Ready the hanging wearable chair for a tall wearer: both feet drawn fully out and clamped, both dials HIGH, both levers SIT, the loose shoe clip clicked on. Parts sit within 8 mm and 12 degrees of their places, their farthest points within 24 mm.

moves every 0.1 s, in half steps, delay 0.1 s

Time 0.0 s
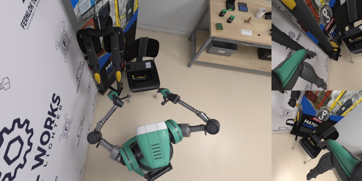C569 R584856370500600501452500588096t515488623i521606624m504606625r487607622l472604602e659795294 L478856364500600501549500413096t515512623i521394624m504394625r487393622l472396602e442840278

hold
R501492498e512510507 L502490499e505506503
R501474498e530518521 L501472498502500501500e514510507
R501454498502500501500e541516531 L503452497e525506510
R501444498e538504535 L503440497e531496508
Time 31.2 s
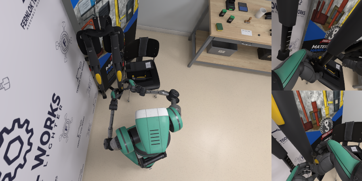C569 R496853394426567489486501599051t515514624i521580625m504580625r487581622l472583609e612858375 L486882388562553558574485434037t515479624i521427626m504426625r487431622l472431609e469890266

R489502505480466495500 L502552491
R487502505480466495500t500501500r500499500l500498500 L502540493
R489498505486470495500i500499500m500499500 L501522496
R493494504498476499500 L499508498
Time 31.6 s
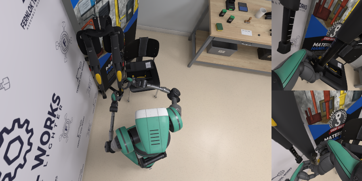C569 R494854394435567463463515592051t515514624i521580625m504580625r487580622l472582609e610855377 L486892387562553558574485434037t515479624i521427626m504426625r487431622l472431609e471890261

R496486499515484502500i500498500 L500500500
R498480494529492507500
R500474494537498509500
R500476494538500511500i501497500
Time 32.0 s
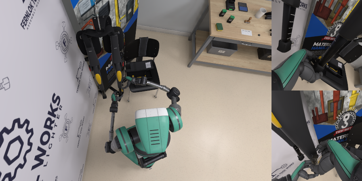C569 R493851395437570465454504589050t515515624i520581625m504579625r487580622l472581609e611854377 L486893387562553558574485434037t515479624i521427626m504426625r487431622l472431609e471890261

R501476496538498513500i501496500
R501476498539498515500
R501474498539498515500e523504492
R499476498537498515500i501495499e520504491
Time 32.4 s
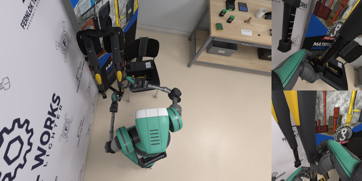C569 R493846395432571484455476586050t515515624i521581626m504579625r487580622l472581609e615856375 L486893387562553558574485434037t515479624i521428626m504426625r487431622l472431609e471890261

R499478498537496515500
R499478498538496517500
R502480499538494517500i500495500
R500478500538494517500
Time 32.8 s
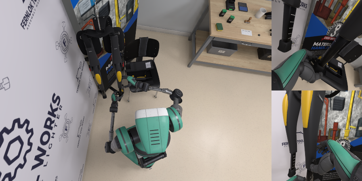C569 R493842396425566500457451576051t514513624i521580625m504579625r487580622l472581609e618858373 L486892387562553558574485434037t514479624i521428626m504427625r487431622l472431609e471890261

R501480502539494517500i501497500r500498500l500499500
R501480502539494517500t500510500i501497500m500498500r500494500l500495500
R500484500535494514500t500517498i501494499m500497499
R500486500528496511500t499522497i501491499m500495499
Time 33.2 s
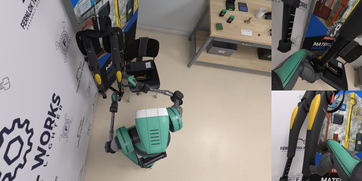C569 R493839398419557512460430559051t516513624i520580626m504578625r487576622l472578609e620861370 L486892387562553558574485434037t515479624i521428626m504427625r487431622l472431609e471890261

Rt500512498i501493499m500498499
R501490498509498504500t498508499i502495499r500505500l501505500
Rt497504500i502497500m500502501
Rt496502500i502498500m500502501
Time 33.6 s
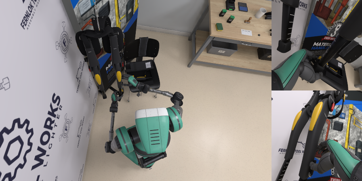C569 R492839398417554516461424552042t520519624i519577625m504575624r487577622l472579609e621862369 L486892387562553558574485434037t515479624i521428626m504427625r487432622l472431609e471890261

Rt496501500i502499500m500502501
R499494496501500502500t496500500i501500500m500502500r500501500l500501501
R498496494498500501500t496495500i502504500m500505500r500504500l500503501
R500498494491500498500t496490500i502509500m500509500r500508500l500507500
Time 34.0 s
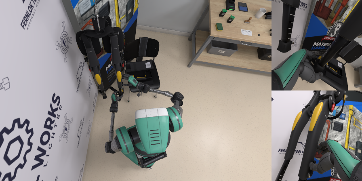C569 R493838398417554516461424553045t519517624i519577625m504578625r487580622l473582609e621863369 L486892387562553558574485434037t515479624i521428626m504427625r487432622l472431609e471890261

R502500493484500496500t497489500i502510500m500509500r500508500l500504500
R503502495480502495500i502508500l500502500
R503504495480502493500i502505500l500502500e501482512
R503504497484502494500i502503500 L502498499
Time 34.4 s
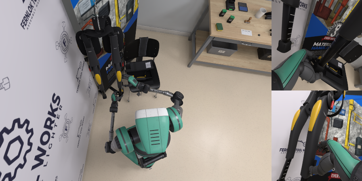C569 R493839397419557511460431561066t515507624i520588625m504587625r487588622l473588610e621860370 L486892387562553558574485434037t515479624i521428626m504427625r487432622l472431609e471890261

R508502500491502496500
R513502503495500497500 L500498500t501484496i500509498m500506498r501502500
R522500505i500499500 Lt501500500i500500501m500501500r501500500
R527494507498500501500t500506500i499495500m500494500r500494500l500497500 Lt500501500i500499500m500499500r500499500l500499500
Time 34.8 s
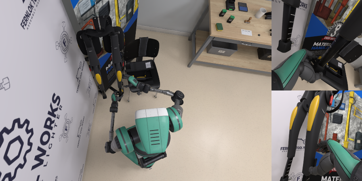C569 R495840397421560508458437565068t515506624i522590625m504588625r487588622l473588609e623858371 L486892387562553558574485434038t515480624i521428626m504427625r488432622l472431609e471890261

R527484509495502503500t500511500i499489500m500489500r500489500l500491500 L499496498t500501500i500498500m500498500r499498500l500498500
R520468511486502504500t500512500i500488500m500488500r500488500 Lt500501500m500498500r499497500l500497500
R512450513481502505500t500511500i500488500m500488500r500488500l499495498 L498498499t500502500i500498500m500497500r500496500l500496500
R505438513475502507500t500509500i500489500m500495500r500495500l499493499 L497498497t500507500i500493500m500492500r500489500l501490500
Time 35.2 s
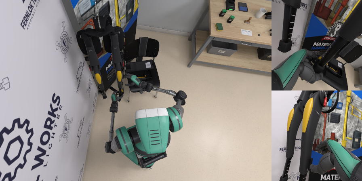C569 R500835399419559505460440569045t515517625i521578625m504576625r487576622l473579610e626855372 L486892387562553558574485434043t515482624i521425626m504424626r487429622l472428609e471890261

R504432514473504507500t500502500i500495500m500495500r500495500l500496500 L495496495m500494500
R504428514471504510500t500503500i500497500l500495500e481470523 L491492490t500503500i500497500m500498500r500494500l500493500
R502428514471504510500t500506499i500496500 L483484484t500503500i500497499m500498500r500495500l499494500
R502430514471504508500t500501500i500499500 L468478471t501493500i500505499m500505500r501505500l499504500
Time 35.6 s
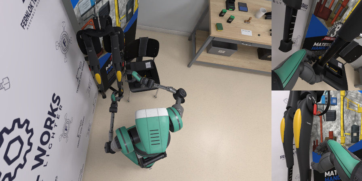C569 R500822401416554496465452581032t515523625i521570625m504569625r487570622l472573609e623849376 L485891385562553558574485435055t514488624i521419626m504418626r487419622l473418609e469889259

R502430514473504507500t500499500 L448470460t501493500r501505500l500504500
R502430514473504507500t500499500i500501500 L425472443i500505500m500505500r500505500
R501430512471504510500 L404470426t500496500i500504500m500506500r500504500l500504500
R503430512471504510500 L387470424t500497499i500502500m500502499
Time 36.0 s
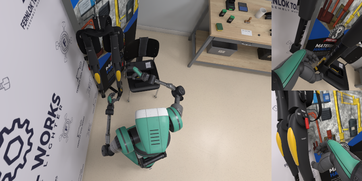C569 R500807404413548488469467589030t515524624i521569625m504569625r487570622l472572609e617844380 L473886376562553558574485435043t515482624i521424625m504423626r488423622l472421609e461882248

R504430514471504510500e474466517 L375464433t500486498i500507499m501504499
R502430516471504508500 L367456456t500499500i500501500m500501500
R502432516471504508500 L364446484t500491498i500505499m500504499
R502432514471504510500 L373432513501502502500t500506501i500498501m500500501
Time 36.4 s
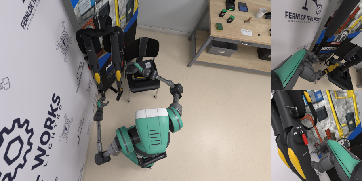C569 R501793406410540481473484595029t515525624i521569625m504569625r487570622l472572609e611837383 L448878364562553558574486435032t515475624i521428625m504427625r488426622l472424609e450870239

R502430514473504509500 L392410537503506505500
R502430514473504509500 L423386553505508511500
R504430514471504508500 L454364570508512516500e419424579
R503432512471504508500 L474354575509512520500e426412581
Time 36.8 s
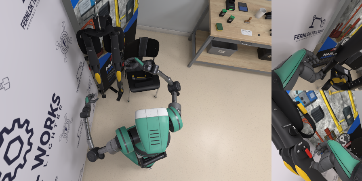C569 R501779409408530477476502597029t515525624i521569625m504569625r487570622l472572609e604830386 L428859371562555556572491431037t515479624i521427626m504427626r488426622l472424609e435859252

R503438512475504507500 L481356571509512520500e447428590
R503440510477504508500 L485360562509512520500e478470613
R503438512475504509500 L491352554512516524500e492480628
R501434512473504509500 L496340549515520527500
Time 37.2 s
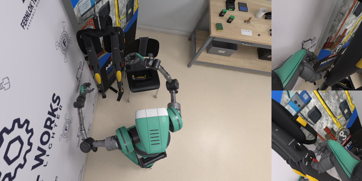C569 R501766411406521474478518596029t515525624i521569625m504569625r487570622l472572609e598822386 L424830385559560554565505424037t515479624i521427626m504427626r488426622l472424609e428849274

R501434512473504509500 L497330538516522531500
R503440510475504509500 L497326530517522533500
R502454506481502505500 L498324523519522532500
R503470505488502503500 L500324523518522530500
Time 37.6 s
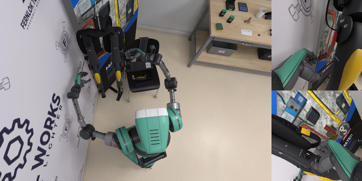C569 R502754413404511474479534592029t515525624i521569625m504569625r487570622l472572609e593813386 L423798392554567551549525416037t515479624i521427626m504427626r488426622l472424609e428832295

R501484502494502502500 L500328523518520530500
L498336523516518529500
L497356519514514523500
L497384513510510516500
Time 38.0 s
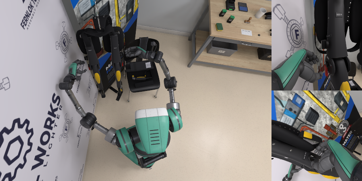C569 R502751414404509474479537590029t515525624i521569625m504569625r487570622l472572609e592811385 L423765397548572551529541414037t515479624i521427626m504427626r488426622l472424609e437804309

L498424509506504509500
L497458505
L495484503
hold
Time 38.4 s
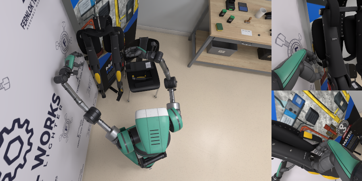C569 R502751413404509474479537590029t515525624i521569625m504569625r487570622l472572609e592811385 L423752398546573551524545414037t515479624i521427626m504427626r488426622l472424609e444789310

hold
L500498500
hold
hold
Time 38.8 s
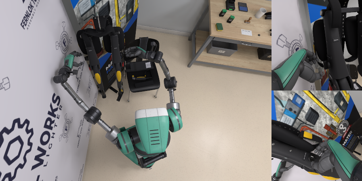C569 R502751413404509474479537590029t515525624i521569625m504569625r487570622l472572609e592811385 L422751398546572552524546414037t515479624i521427626m504427626r488426622l472424609e444789310

hold
R494500500 L508498500500498500500
R487498497 L516498498500496500500
R478498495501500502500 L526498497501494502500
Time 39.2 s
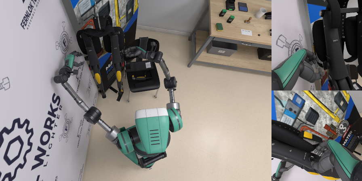C569 R501751413404509474479537590029t515525624i521569625m504569625r487570622l472572609e592811385 L424751399545572552525546415037t515479624i521427626m504427626r488426622l472424609e443791310

R474496494499502502500 L530498496502492501500
R476498496 L531498498502492499500
R482496496t500502500i500497500m500498500r500497500l500497500 L522498498500494500500t500497500i500504500m500504500r500504500l500502500
R489498499t500504500i500495500m500495500r500495500l500495500 L514498498t500491500i500510500m500510500r500509500l500508500
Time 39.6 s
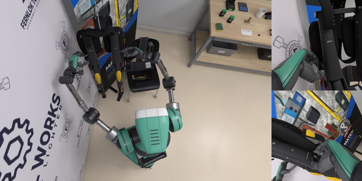C569 R496750413404508475480538590028t515525624i521569626m504569625r487569622l472571609e589810385 L429751398542572555530547417036t515479624i521428626m504428626r488427622l472425609e440797311

Rt500504500i500494500r500494500l500495500 Lt500488500i500513500m500513500r500513500l500511500
Rt500504500i500494500m500495500r500494500l500495500 Lt500489500i500501499m500509499r500512500l500512500
Rt500503500i500494500m500496500r500494500l500495500 Lt500501499m500507499r500506499l501506500
Rt500503501i500494500m500496501r500494500l500495500 Lt501489497i499513497m500502499r500505499l501506500
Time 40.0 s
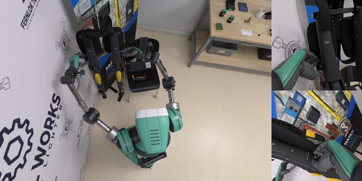C569 R495750413404508475480538590016t515530624i521561626m504562625r487561622l472564609e588810385 L430751398542572555530546417024t515473625i521430626m504439626r488441622l472438610e440798311

Rt500503500i500495499m500496500l501495500 Lt502481494i499519496m500504497
Rt500505500i500497500m500495500 Lt502478493i499518496m500504497
Rt500502500i500499500m500499500r501498500l500497500 Lt503476492i499519495m500505498
Rt501511497i499494498r501497499l500495500 Lt505475491i499520494m501505498
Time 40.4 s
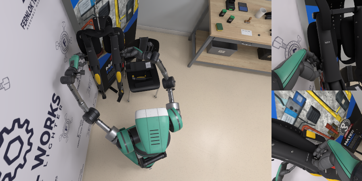C569 R496750413404508475479538590010t515532625i521557626m504557625r487558622l473559609e588810385 L430751398542572555529547417015t513468623i521434626m504442624r488444621l473442610e440797311

Rt502521492i499489495m501497498r501495498 Lt505475490m501504498
Rt503528488i499485493m501494497r500495498 Li499519493
Rt503526489i499484493
Ri498482493m500494498r501494498l500499500
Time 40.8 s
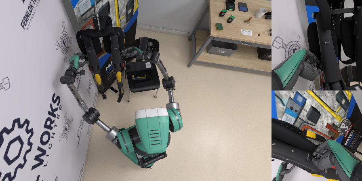C569 R496750413404508475479537590005t516537623i522558625m504556624r487557622l473555609e589810385 L430751398542572555529547417014t513468623i521434626m505442624r488444621l473442610e440797311

R498502499500500500500
Ri499480492l500499500
Rt501521491l500499500
Rt500519492i500481492
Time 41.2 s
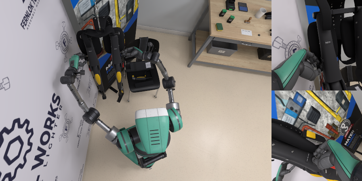C569 R496750413403508475480537591002t517539623i521557626m504554624r488552620l472553609e589810385 L430751398542572555529547417014t513468623i521435626m505442624r488444621l473442610e440797311

Rt499516494i499486495m500497499 L500500500501496498500
R498502499498500499500t499515495i500487495 L502502499505490495500
R496502501489500497500t500513496m500498499r500501500 L502504499511490495500
R496502501478500493500t499511496i500488495 L501504498520492499500e471550483
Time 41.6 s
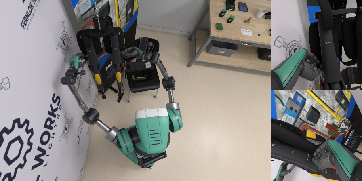C569 R496750413403507475480540589003t516538623i521557626m504555624r488552620l472553609e588810385 L429751398541570559535548420012t513466623i520437625m505442624r488444621l473442610e438801310

R494502502469500492500t498510497i500490496m500499499 L503502497530496503500t505476490i500519494m500506498r500502500l500502500
R494502500464500491500t499509497 L505502495535498505500
R496502499463500491500i499489496 L505504495537502507500
R496502501463500491500 L507504496537502507500
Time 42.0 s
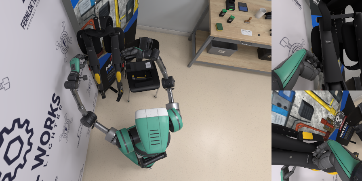C569 R496750413404507473482560578004t514537624i521555625m504556624r488554621l472553609e585805383 L429751398537556574535565433010t513466623i521437626m504445623r488446621l473444610e433814306

R496502501463500491500t501512496 L508504498537502507500
R494502502463500491500t502512496 L508502498537502509500
R494504500463500491500t503513496i500489496m501497499l500499500 L508502498537502509500
R494502500463500491500 L508502498537502509500
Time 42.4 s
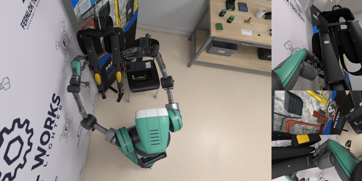C569 R496751414404505471486579560004t514537624i521555625m504556624r488554621l472553609e582799381 L429752398535539585530582451010t514466623i521437626m504446623r488446621l473444610e431826304

R493502498463500491500e487462483 L508502498537502507500
R493502498463500491500 L508502498537502507500
R495502497465500493500t504513496i498493497e489462482 L510500497533502508500
R495502497469500494500t505512496i499495498r500496498 L508500498529502507500
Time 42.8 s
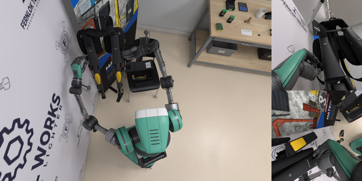C569 R496751414405503470491592539004t512535624i522552625m505556624r488558622l472552609e580792378 L429752398533519592526592471010t513467623i521438626m504446623r488446621l473444610e433837304

R495500497478502495500t507512497i499496499m500498500 L508500500520502505500
R495500497489502497500t508511497i499497499 L506498500
Rt509512497i499498499r501496498
Rt509511497i500500499m499499499r501497499
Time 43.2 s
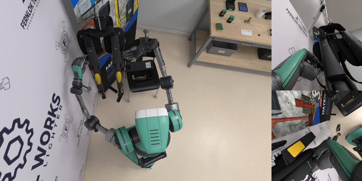C569 R496751415405502470493595531004t511534624i521551624m504555625r487559622l472552609e579790376 L429752398533513594524595479009t513466623i521438626m504446622r488446621l473444610e434840305

Rt508510498i500501500m499500500
Rt506507498r500498499 Lt504477491i499517494
Rt502502500i500499500m501499500r500499500 Lt504483495i499512496m500498501r500497501l499497500
Rt500499500i500499500m501500500r499500500l500501500 Lt503496499i500502499m500491502r500491501l499491500
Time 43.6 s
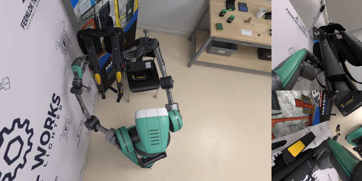C569 R496751414405503470493595531005t511534624i521552624m504556625r488560622l472552609e578790376 L429752398533513593524595479009t513466623i521438626m504446622r488445621l473443610e434840305

Rt500499500i500501500m501501500r500501500l500502500 Lt502506501i500496500m500489503r500491500l501492500
Rt500498500i500503500m500502500r500502500l500503500 Lt502508501i501495500m500488503r500491500l500490500
Rt500498500i500504500m500504501r500503500l500503500 Lt503508501i501495500m500493501r500494500
Rt501495500i500508500m500508501r500505500l500506500 Lt503508501i501496500m500497500r500496500
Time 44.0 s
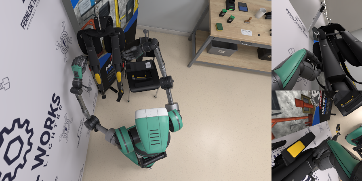C569 R496751414405503470493595530009t511531624i521554624m505556624r487563622l472555609e578790376 L429752398533512594524595479022t512470623i521433625m504433626r488434622l472431610e434840305

Rt503494500i500509501m500511502l500509500 Lt504507501i500499500
Rt504494500i500508501m499511502r500501500 Lt505507501
Rt504496500m499510503l500507500 L502500501i500501500
Ri500504500m499512503r500501500l500507500 Lt506510502i500497500m500497500r500496500l501497500
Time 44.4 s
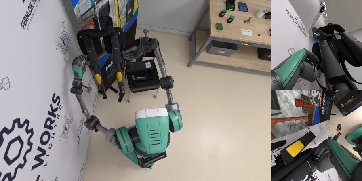C569 R496751414405502470493595530023t515525624i521564625m504563623r487566622l472564609e578789376 L429751398533512594524595479025t513472623i521432625m504432625r488432622l472430610e434840305

R502502499t500501500m499512503r500502500 L496500501499500502500t506511502i500497500
R509502502t500499500i500504500m499513503r500504500l500505500 L489502499497500505500t506512502m500497500l500497500
R518504504508498498500t500495500i500507500m500511501r500507500l500507500 L481506497489502507500t505513501i500497500m500496500r500497500l500496500
R526506504519496495500m501501499e527504509 L477512492479502507500t499502500
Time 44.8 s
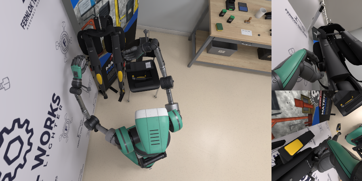C569 R497752415405503470493595532035t515523624i521569625m503577626r487570622l472572609e579790377 L427752397534516593521595476041t519484625i521429625m504428625r488428622l472426610e434838305

R522516498540492487500m501497499e538504511 L484532488457502501500t497497499
R512526491559490480500e536514511 L495554487438498493500t497495499
R504534484573488477500e529522515 L498568486425496489500
R500536485576486476500e529526515 L499574490420496486500t499498500
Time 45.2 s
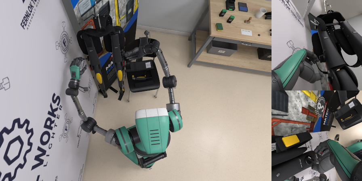C569 R500757413408525470500577563038t515520624i521573625m504574625r487574622l472576609e586793380 L426763395535548581523579443040t516481624i521427625m504426625r488426622l473424610e429830299

R498534486578486475500e538522513 L500566492422496487500
R500536485578486475500 L509560494431498489500
R502538483578486475500 L520542497455498493500
R501538481578486475500 L528522503477498498500
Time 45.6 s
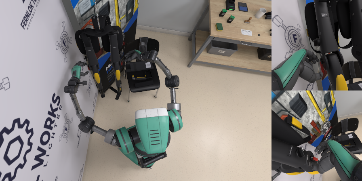C569 R501766411417553483502533594038t515520624i521573625m504574625r487574622l472576609e594797382 L428776393540575553530544415038t515480624i521427625m504426625r488426622l473424610e429820299

R499538482578488475500 L526506506492500500500
R499538480576488476500 L524500504
R499538480571488477500
R495534481563488479500
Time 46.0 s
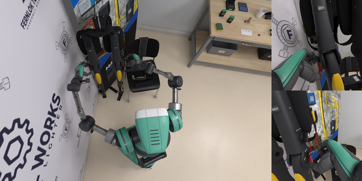C569 R501774409428569510495481598038t515520624i521573625m504574625r487574622l472576609e602802384 L432777394540577550530541414038t515480624i521427625m504426625r488426622l473424610e429820301

R483522484544492486500
R474512488523496494500
R471504491
R476502494t500503500i500498500m500497500r500497500l500497500 Lt500497500i500503500m500503500r500503500l500501500
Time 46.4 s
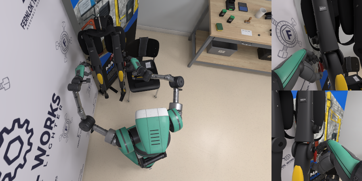C569 R497778407432570522490461591038t515520624i521573625m504574625r487574622l472576609e602804384 L432777394540577550530541414038t515480624i521427625m504426625r488426622l473424610e429820301

R487498497t500509500i500492500m500492500r500491500l500491500 Lt500492500i500508500m500508500r500509500l500507500
Rt500512500i500489500m500488500r500487500l500488500 Lt500488500i500512500m500512500r500512500l500510500
Rt500511500i500488500m500488500r500489500l500489500 Lt500488500i500513500m500512500r500511500l500510500
Rt500502499i500499499m500500499r500497500l501497500 Lt500496499i500504499m500501499r500504500
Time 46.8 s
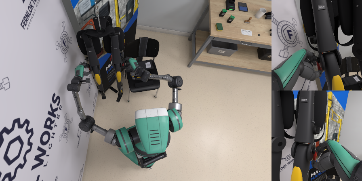C569 R496777406432569523491461592019t515529625i521565626m504562625r487561622l472564609e600803384 L431777393539577551531541414021t515472625i521434627m504438626r488438622l472434610e429820300

Rt500504498i500499499m500503499 Lt500493497i500503498
Rt500508498i500494499m500499500r500501500l500501500 Lt500486496i500509497m500502499r500501500l500503500
Rm500496500r500496500l500496500 Li500510498m500505500r500505500l500506500
Lt501488497i501511498
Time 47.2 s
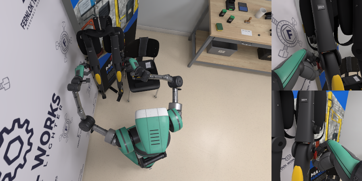C569 R495778407432570522491461592015t516532624i520564626m504561625r487561622l472563609e600803384 L431777394540577550531541414016t515468624i520435625m504440625r488441622l472439610e429820301

Rt500507498 Lt501488497m500503500
Rt500508498i501494498m500499500l500498500 Lt501487496i500511497m500502499
Rt501509498i501493498 Lt501486496
Rt501510498i500492498m500498500r500499500 Lt501486495i500510497
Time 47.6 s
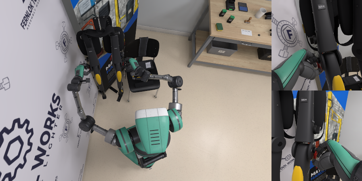C569 R496778407432570522491461592014t516533624i521564626m504560625r487557622l472559609e600803384 L431777393540577550531540414010t515466624i520438625m504443624r488444622l472442610e429820301

R497500497498504501500t501511497i500491498m500498499 L506500498501496498500
R497500497497508505500t500512496i500490497m500498499l500499500 L506500500502490493500t501485495i500511497m500501500
R498500499506510509500t501513496i500489497m500498499r500499500 L504500501511490495500
R498502501521506509500t502514496i500488497 L505502503523494502500t502485495i500513497
